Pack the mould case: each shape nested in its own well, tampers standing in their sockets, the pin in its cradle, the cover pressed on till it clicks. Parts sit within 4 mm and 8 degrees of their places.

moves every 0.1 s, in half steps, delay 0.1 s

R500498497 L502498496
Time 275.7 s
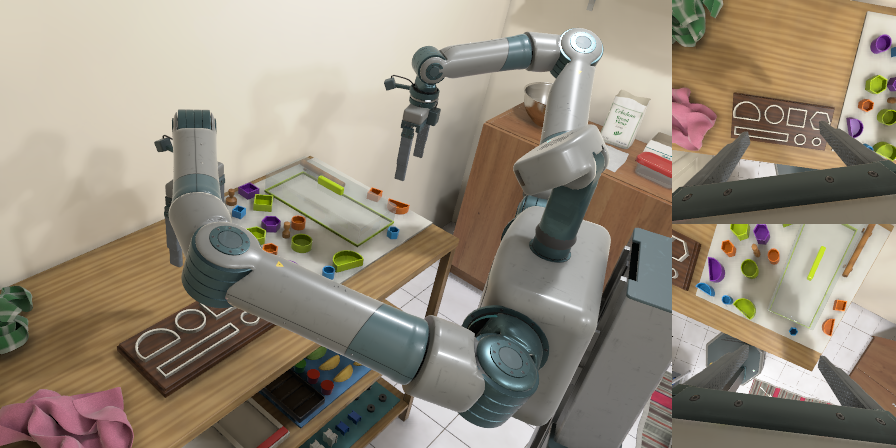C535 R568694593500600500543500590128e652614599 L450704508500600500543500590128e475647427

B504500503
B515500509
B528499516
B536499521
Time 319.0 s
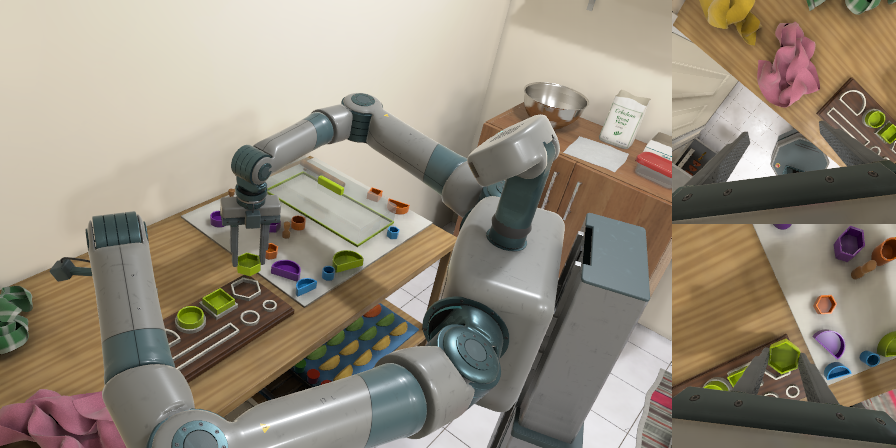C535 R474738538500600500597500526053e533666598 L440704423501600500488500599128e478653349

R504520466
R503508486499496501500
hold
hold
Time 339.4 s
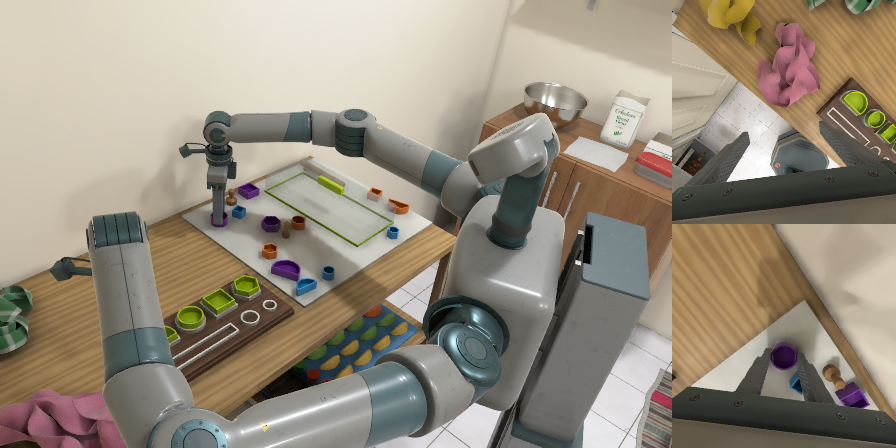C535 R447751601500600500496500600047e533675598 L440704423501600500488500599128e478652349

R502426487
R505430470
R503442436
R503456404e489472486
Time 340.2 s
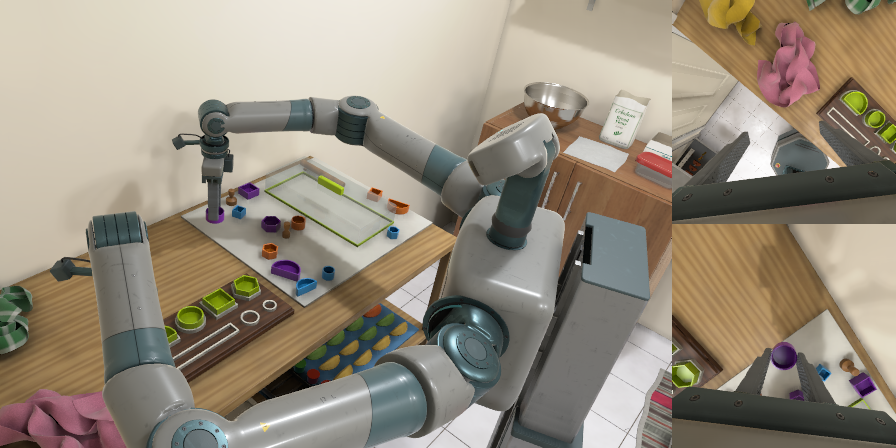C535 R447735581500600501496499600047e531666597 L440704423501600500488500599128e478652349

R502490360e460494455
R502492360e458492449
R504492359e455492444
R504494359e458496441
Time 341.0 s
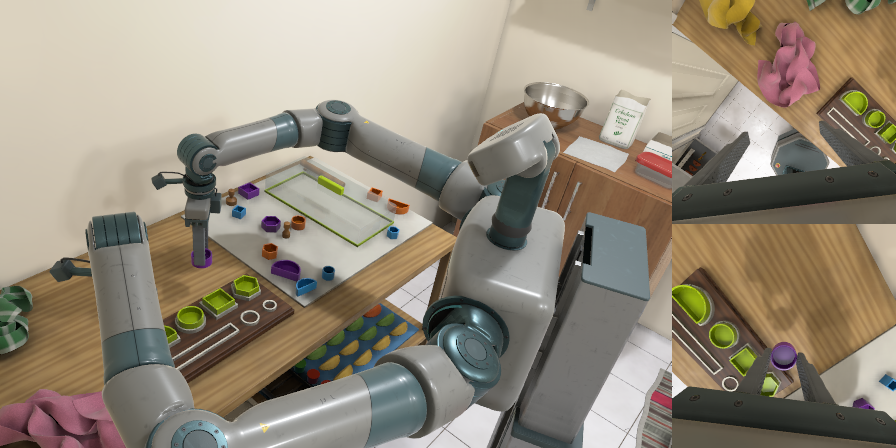C535 R447732532500600501496499600047e518663579 L440704423501600500488500599128e478652349

R504508364
R502514374
R503524401e467512430
R502530429e479518451
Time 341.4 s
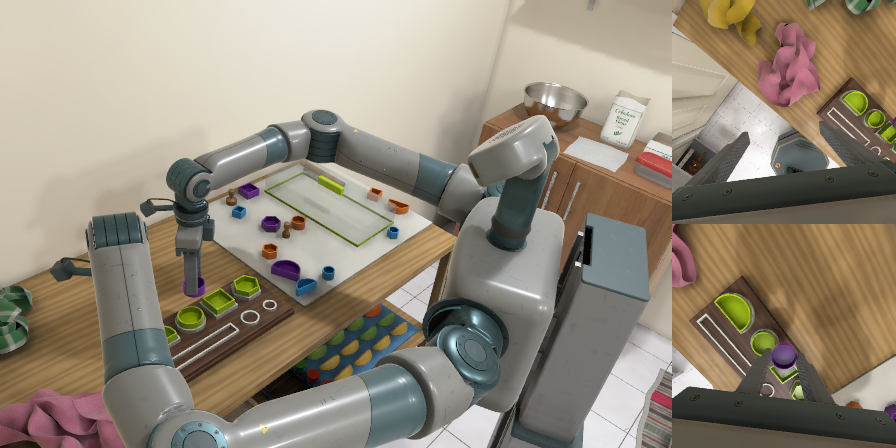C535 R447734509500600501496499600047e510664566 L440704423501600500488500599128e478653349

R504524463e488514473
hold
R503502497
hold
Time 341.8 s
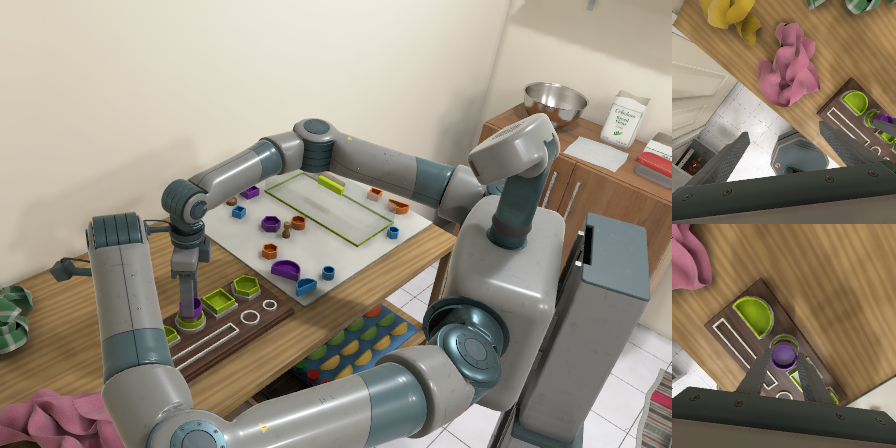C535 R447738500500600500496500600047e507666560 L440704423501600500488500599128e478652349

hold
R501500501
R501504501
R503510503
R503514503
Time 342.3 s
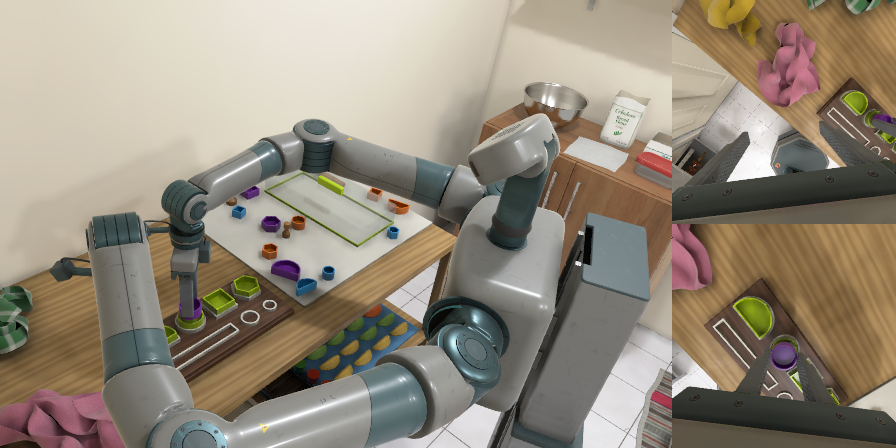C535 R447738500500600500496500600047e507666559 L440704423501600500488500599128e478652349

R503516503
R501518501
R503518500
R503516500
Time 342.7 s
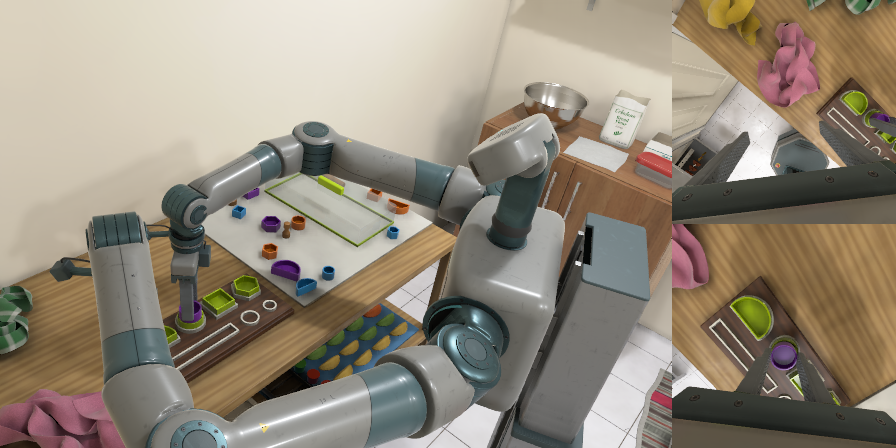C535 R447741500500600500496500600047e507668560 L440704423501600500488500599128e478652349

R503512500
R504510502
hold
hold
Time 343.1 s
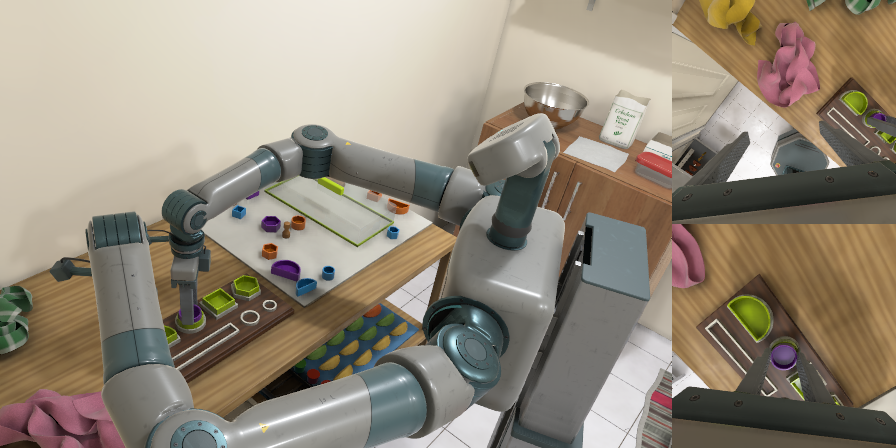C535 R447744500500600500496500600047e507670559 L440704423501600500488500599128e478652349

R501498501
hold
hold
hold
hold
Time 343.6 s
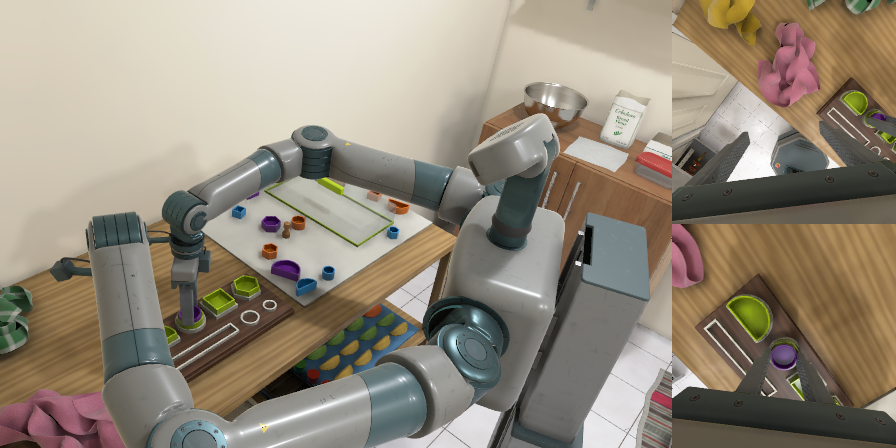C535 R447745500500600500495500600047e507670560 L440704423501600500488500599128e478652349

hold
R504498502
hold
R503498503
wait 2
R504498502500500500510
R504498502499500501509
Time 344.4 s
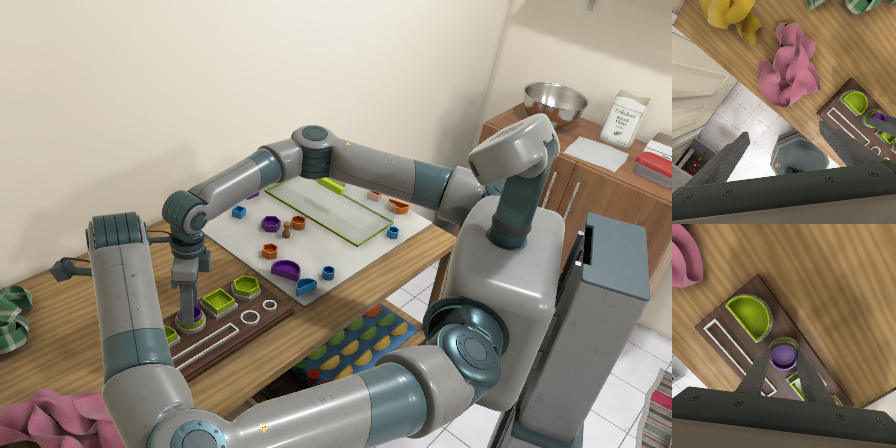C535 R447745500500600500495500600047e507670560 L440704423501600500488500599128e478652349

hold
R501498501
hold
hold
hold
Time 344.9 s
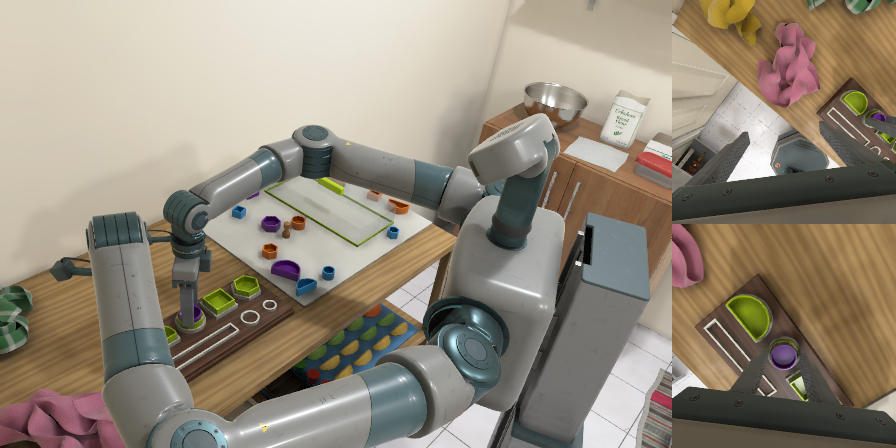C535 R447745500500600500495500600056e507670560 L440704423501600500488500599128e478652349

hold
R504476502
R507456507
R512444527
R521450552500500500506
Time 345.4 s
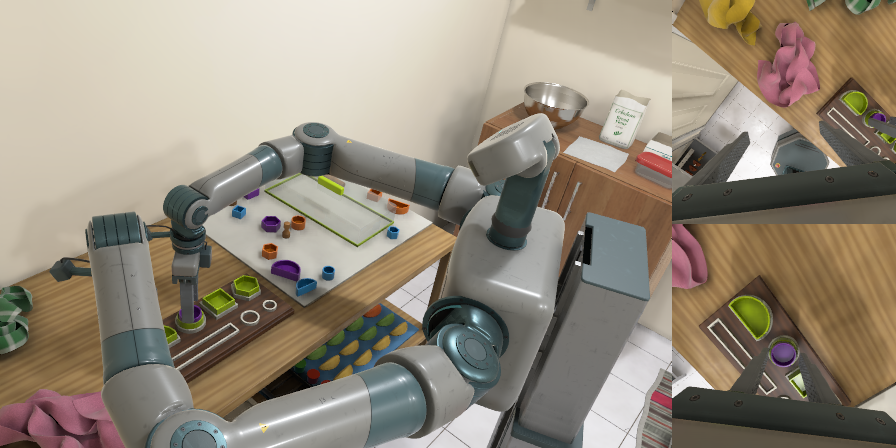C535 R447741501500600500496500600056e508669561 L440704423501600500488500599128e478652349

R530462581500498500500e531474564
R538474604
R544480619501498499500
R548486623
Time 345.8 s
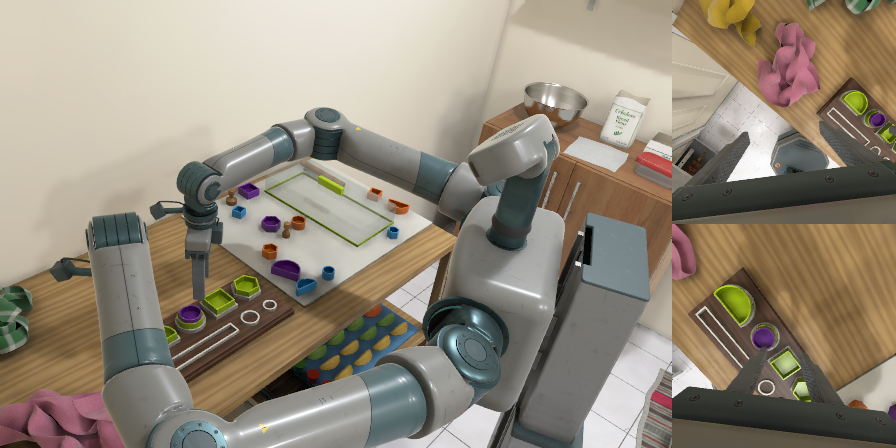C535 R452734514499600500495500600062e513664571 L440704423501600500488500599128e478652349

R549490624501498499500
R548494626500498500500e566502589
R548496626500498500500e571500587
R548498626500498500500e574498581
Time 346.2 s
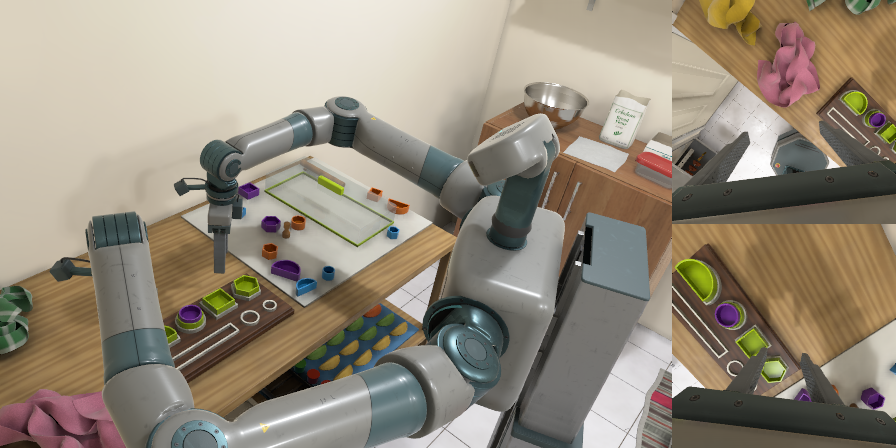C535 R459733535499600500494500600062e524663588 L440704423501600500488500599128e478652349

R548500626
R546500624501498499500
R546500624501498499500
R548502623501496499500
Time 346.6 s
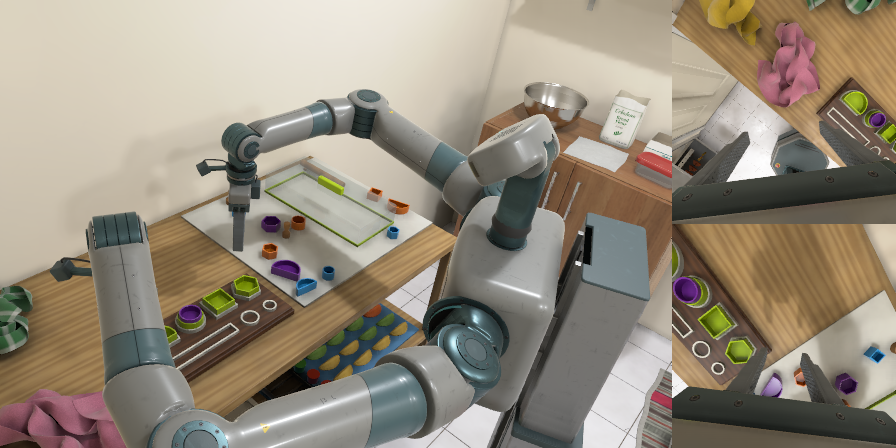C535 R467733557499600500492500600062e537664602 L440704423501600500488500599128e478652349

R546504624e574508554
R546506624500498500500e576508552
R546508624500498500500e574506546
R546512621
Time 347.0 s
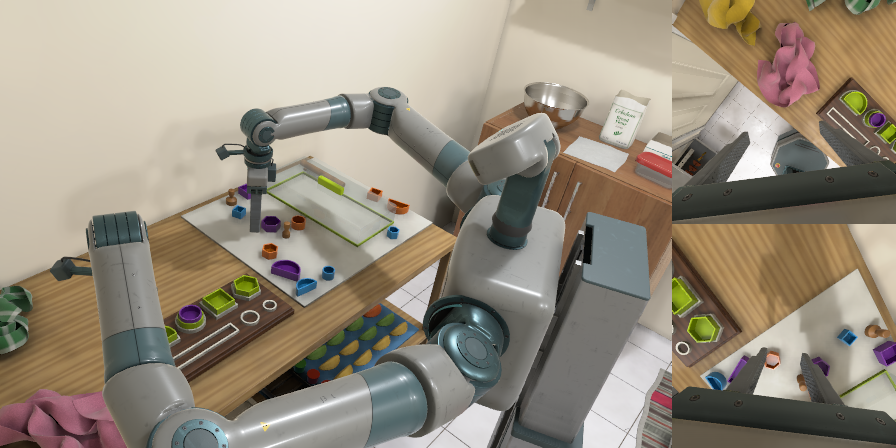C535 R475734578500600500491500600062e551665612 L440704423501600500488500599128e478652349

R544518613500498500500
R537524597
R528534570501498499500
R517536541
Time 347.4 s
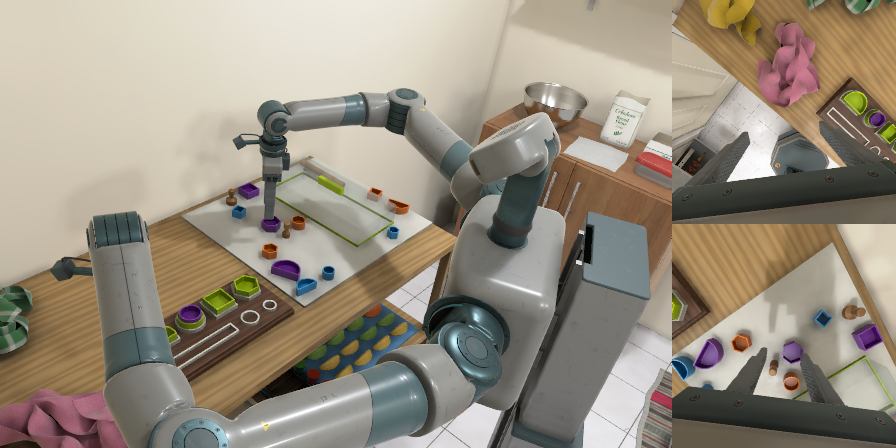C535 R482738596500600499490501599062e563667619 L440704423501600500488500599128e478652349

R509528519
hold
hold
hold
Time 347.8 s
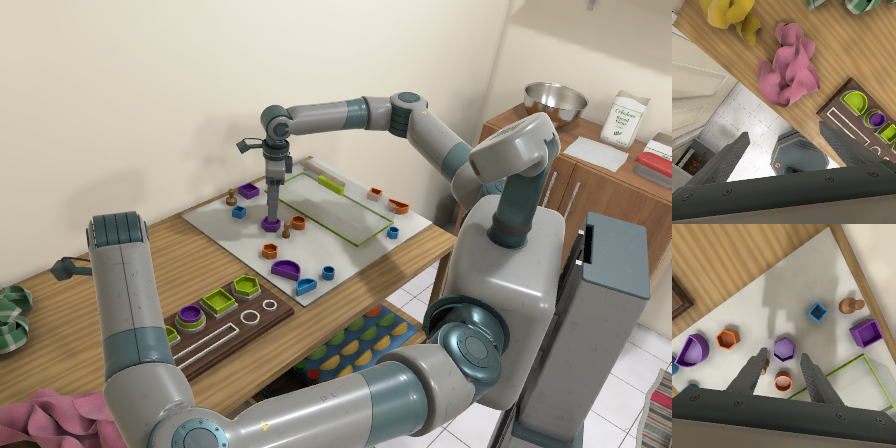C535 R483742600500600500489500599062e566670620 L440704423501600500488500599128e478652349

hold
hold
hold
R499498499
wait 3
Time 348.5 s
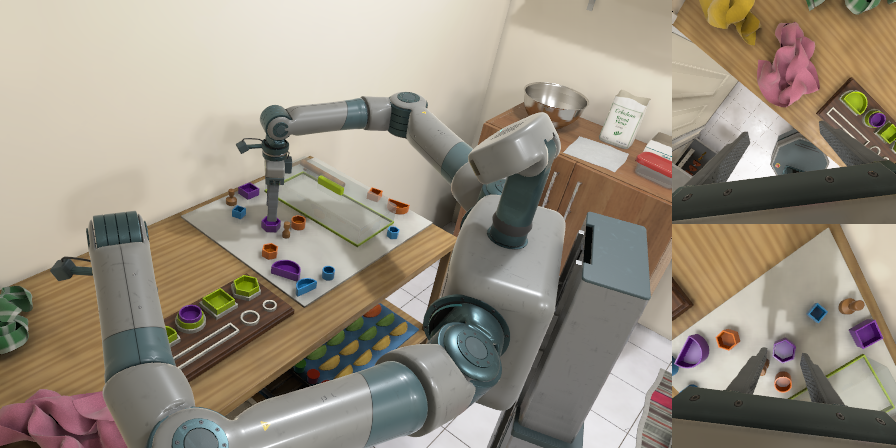C535 R483742600500600500489500599062e566670620 L440704423501600500488500599128e478652349

hold
R503510500
R503520500
R503530500
R501532501
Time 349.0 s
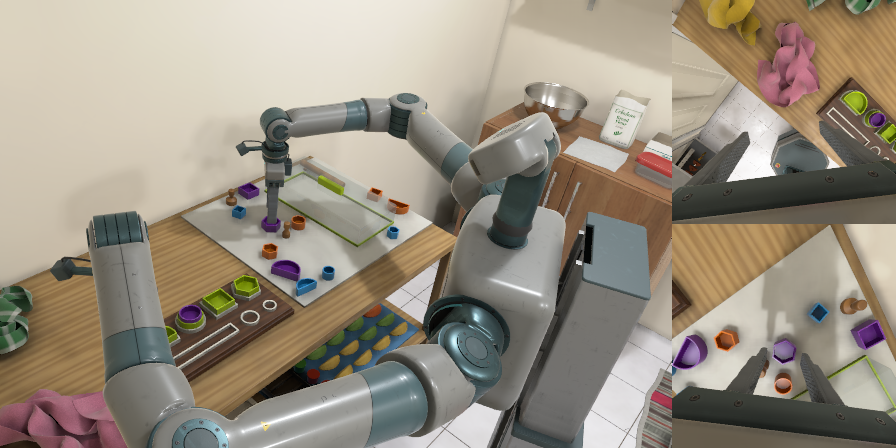C535 R483744600500600500489500599062e565671620 L440704423501600500488500599128e478652349

R503530500e496510496
R503524500
R501514499
R501508499
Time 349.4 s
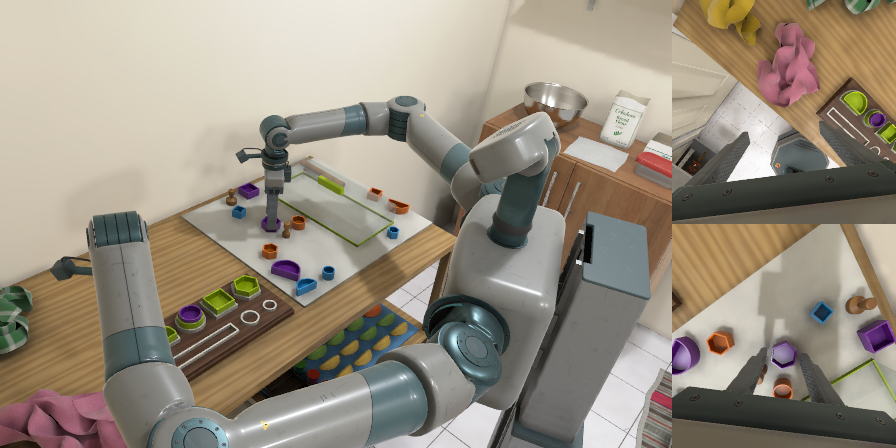C535 R483750600500600500489500599062e565673620 L440704423501600500488500599128e478652349

hold
hold
hold
R503498500499500501460
R503498500499500501460
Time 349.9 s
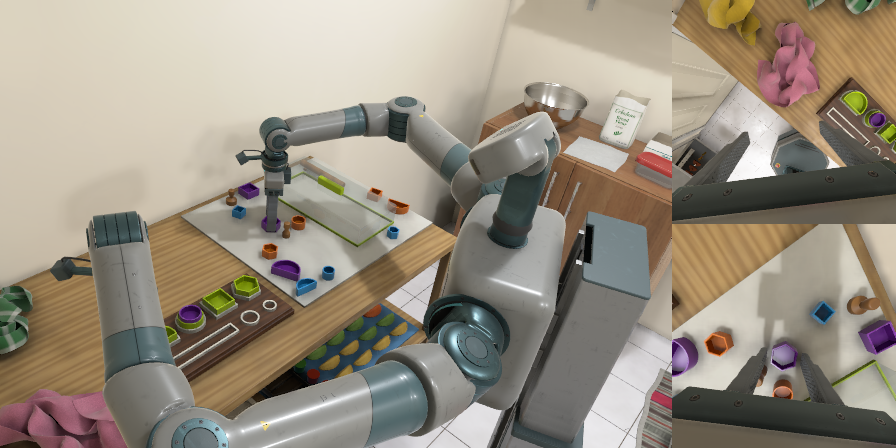C535 R483750600500600500489500599062e565673620 L440704423501600500488500599128e478652349

R501498499500500500460
R501498499500500500490
R501498499500500500490
R501498501500500500490
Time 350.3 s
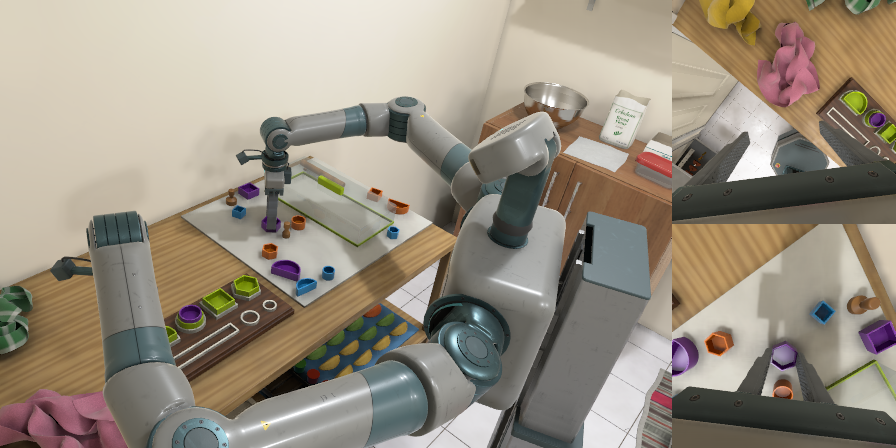C535 R483750600500600500489500599045e565673620 L440704423501600500488500599128e478652349

hold
hold
R501498499
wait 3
R501470499
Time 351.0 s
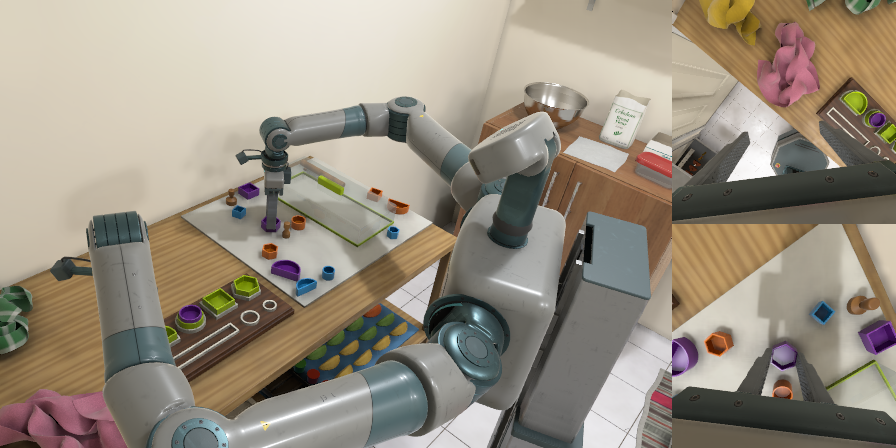C535 R483750600500600500489500599045e565673620 L440704423501600500488500599128e478652349

R501440499
R503414497
R503408492
R499422470500504500500e483462491
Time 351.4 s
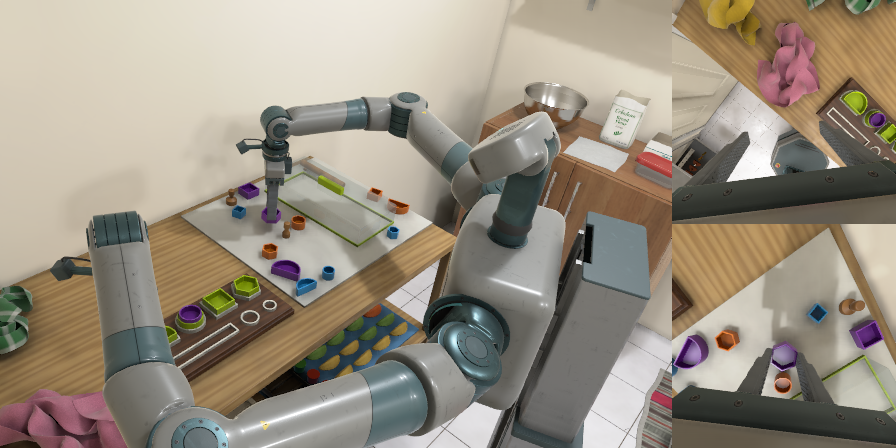C535 R483741600500600500489500599045e566670620 L440704423501600500488500599128e478652349

R494442442500508500500
R490464405500512500500
R488480379500514500500
R485490365500516500500e433490464
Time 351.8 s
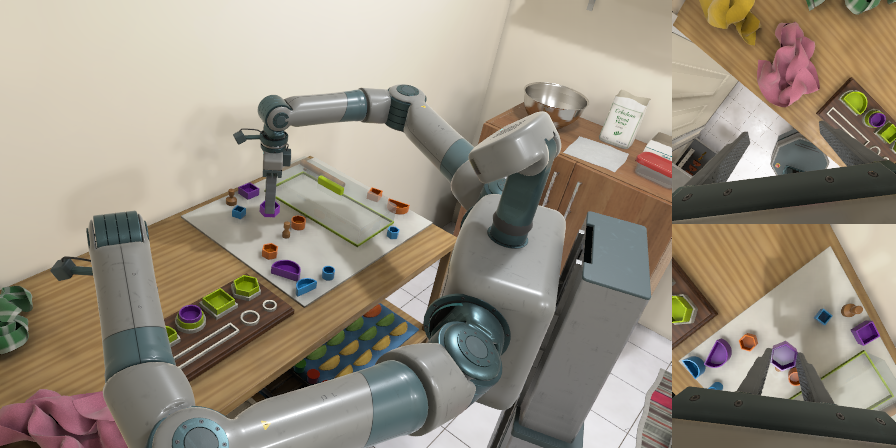C535 R481732589500600500494500600045e563665619 L440704423501600500488500599128e478652349

R485498360499518499500e428490458
R485502360499518499500e422494453
R487504358497518500500e421496448
R487508358499518501500
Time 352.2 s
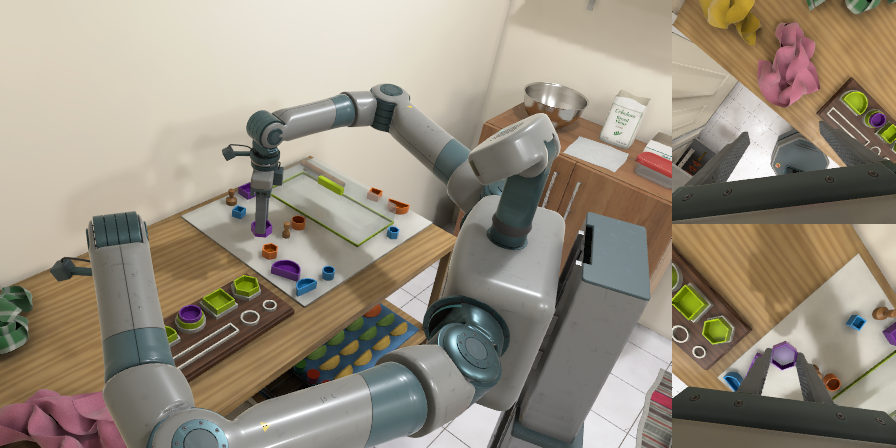C535 R478731566500600501504499600045e552663612 L440704423501600500488500599128e478652349

R485512360499518501500
R487514364499518501500
R486518372497518500500
R490524396499516501500e439512445
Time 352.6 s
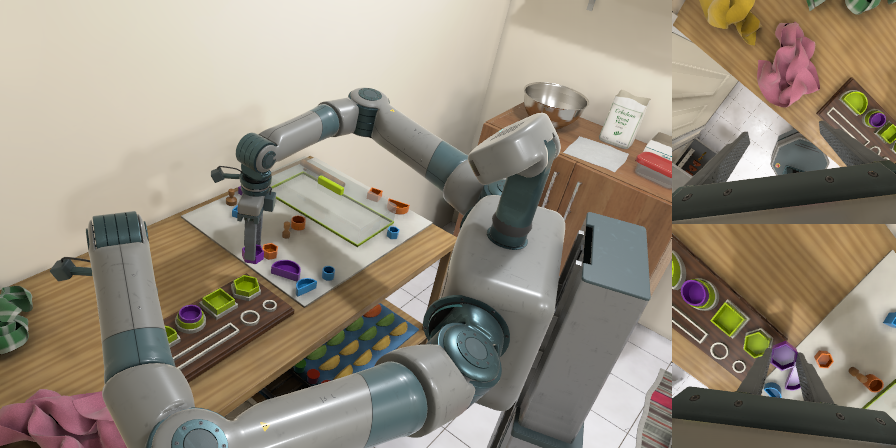C535 R475734542500600501515499599045e538663602 L440704423501600500488500599128e478652349

R493526426500512500500e453508453
R498520458500508500500
hold
hold
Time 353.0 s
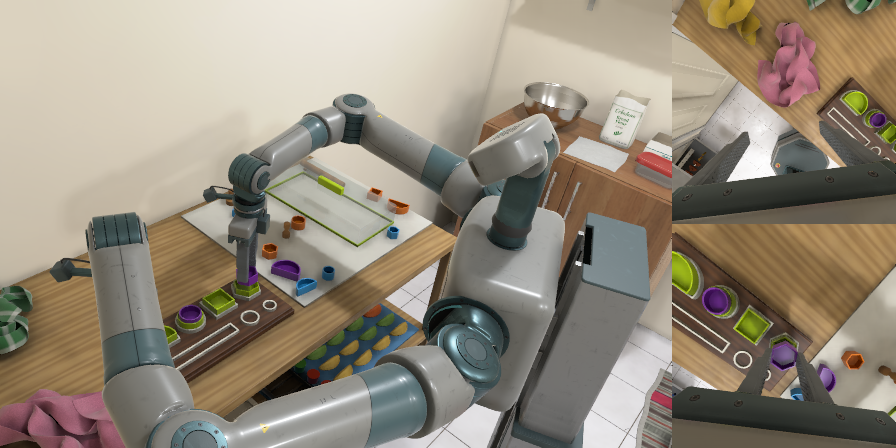C535 R474738529500600501522499598045e529664594 L440704423501600500488500599128e478652349

R503498503499500501500
hold
hold
R501502501
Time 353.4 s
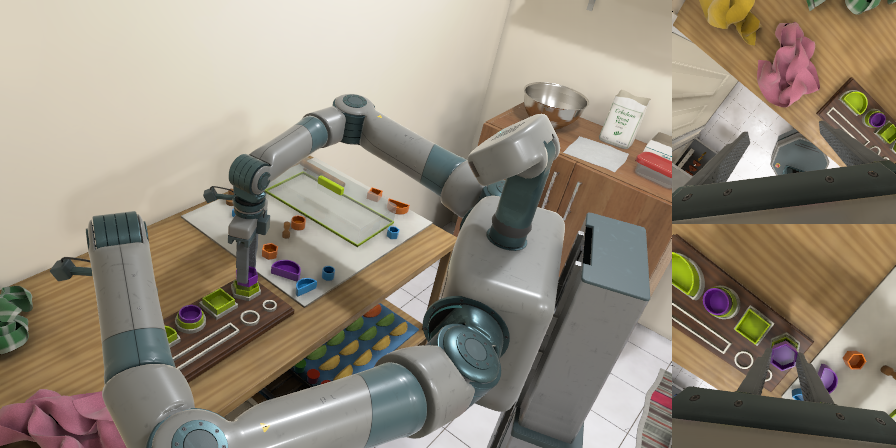C535 R474738529500600500522500597045e529664594 L440704423501600500488500599128e478652349

R500506503
R500512503
R501514501
R503516500
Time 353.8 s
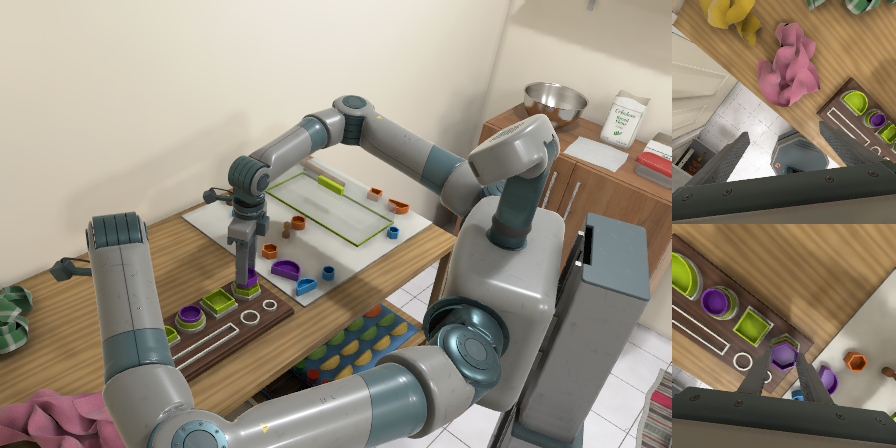C535 R473739530500600500522500597045e529665594 L440704423501600500488500599128e478652349

R503518500
R503518500
R503518500
R501514501
